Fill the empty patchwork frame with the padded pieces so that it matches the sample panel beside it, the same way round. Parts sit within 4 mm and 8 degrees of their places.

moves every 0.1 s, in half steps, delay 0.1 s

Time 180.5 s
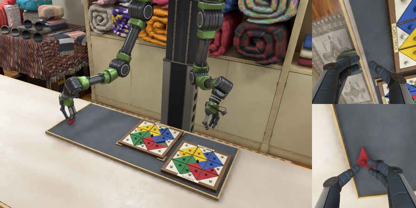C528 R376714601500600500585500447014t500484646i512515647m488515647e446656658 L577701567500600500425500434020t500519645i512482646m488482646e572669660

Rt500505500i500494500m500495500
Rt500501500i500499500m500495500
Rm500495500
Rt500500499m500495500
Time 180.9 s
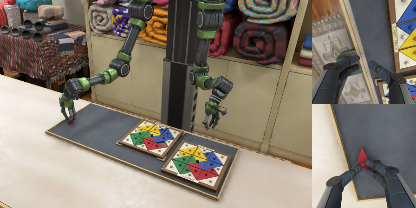C528 R377716601500600500585500447006t500487646i512511647m488509647e446656658 L577701567500600500425500434020t500519645i512482646m488482646e572669660

Rt500503499i500497499m500499499
R502502502t500507498i500494498m500498498
R506482500498502496500
R514460498498504494500t500506498
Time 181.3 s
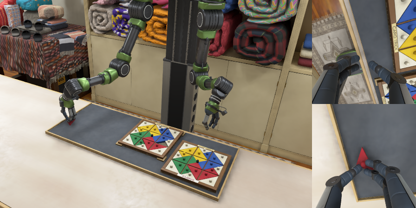C528 R376716601500600500585500447004t500488645i512511647m488506646e446656658 L577701567500600500425500434020t500519645i512482646m488482646e572669660

R534442487494508490500t500504498
R560442479490510486500
R591454466486514484500
R613466455482518482500
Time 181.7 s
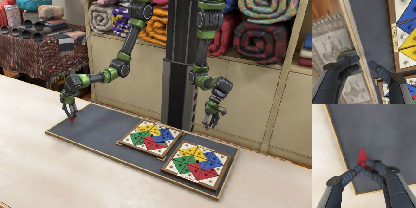C528 R381708599505600497583494444002t500489645i512512647m488505645e447657658 L577701567500600500425500434020t500519645i512482646m488482646e572669660

R633480447480524478500
R643490441475530477500
R651500441471536477500
R653504439467544477500
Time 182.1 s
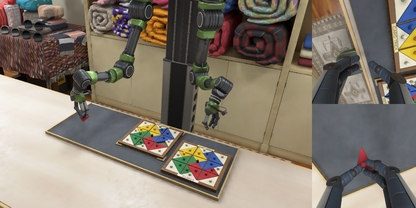C528 R402703590514598484573479436002t500489645i512512647m488505645e454659659 L577701567500600500425500434020t500519645i512482646m488482646e572669660

R655508440465550477500
R655508440463556477500
R657508440468562481500
R659506442472568483500
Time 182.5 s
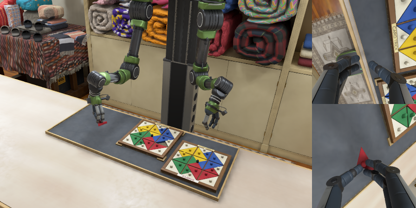C528 R428704579518590461550458424002t500489645i512512647m488505645e463663664 L577701567500600500425500434020t500519645i512482646m488482646e572669660

R661504444478574485500
R663502446484578486500
R665502448492580486500
R665502452500582486500
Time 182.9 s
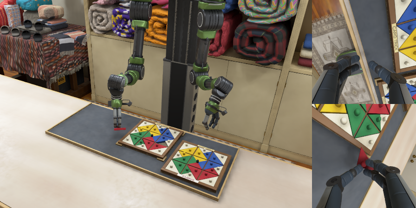C528 R455704568504583444513444418002t500489645i512512647m488505645e472666668 L577701567500600500425500434020t500519645i512482646m488482646e572669660

R665500454508580484500t500503499i500493497
R665498458514578482500
R661496460517574478500
R651498465517570474500
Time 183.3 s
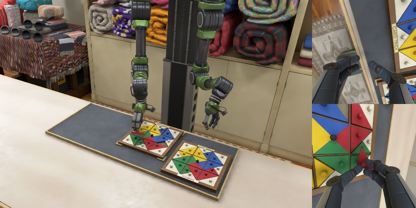C528 R482704560485584449470447421003t500489645i512511647m488505645e480663660 L577701567500600500425500434020t500519645i512482646m488482646e572669660

R633506471515562474500
R614516477513554474500
R586528484509544476500
R562534489508534480500
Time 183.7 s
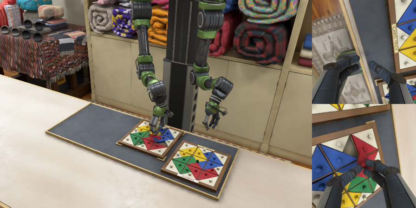C528 R506705555480591464435460435003t500488645i512511647m488505645e488656648 L577701567500600500425500434020t500519645i512482646m488482646e572669660

R534528493504522486500
hold
hold
hold
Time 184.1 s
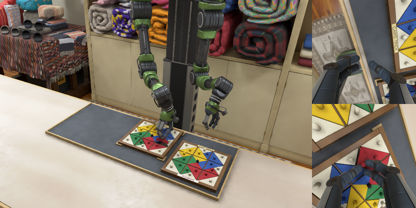C528 R514709553483594471422469445003t500488645i512511647m488505645e490653644 L577701567500600500425500434020t500519645i512482646m488482646e572669660

hold
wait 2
R496502504
hold
hold
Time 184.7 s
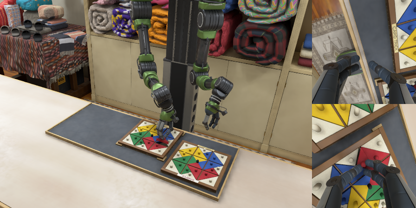C528 R514709553483594470422469445003t500488645i512511647m488505645e490654644 L577701567500600500425500434020t500519645i512482646m488482646e572669660

hold
hold
R498508502504498496500
R496514502508498494500
R498516506508498494500
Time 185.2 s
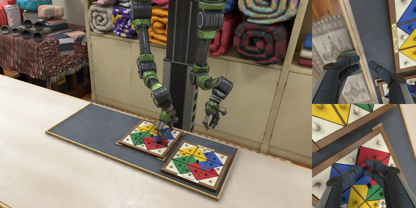C528 R514710553484594471422469445003t500488645i512511647m488505645e490654644 L577701567500600500425500434020t500519645i512482646m488482646e572669660

R502514512508500496500
R502512508516500492500
R498514500526500485500
R492514490536500481500
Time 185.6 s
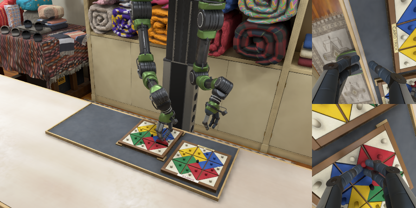C528 R514712554487596476422475443003t500489645i512512647m488505645e489652642 L577701567500600500425500434020t500519645i512482646m488482646e572669660

R490516486540500479500
R492510488532500483500
R494504494
hold
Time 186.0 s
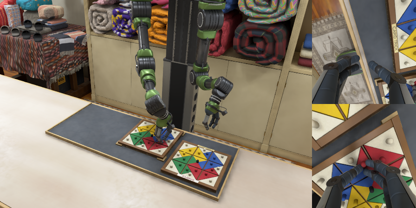C528 R513714552498600497420497440002t500489645i512512647m488505645e488639627 L577701567500600500425500434020t500519645i512482646m488482646e572669660

hold
hold
hold
Rt500502499i500495498
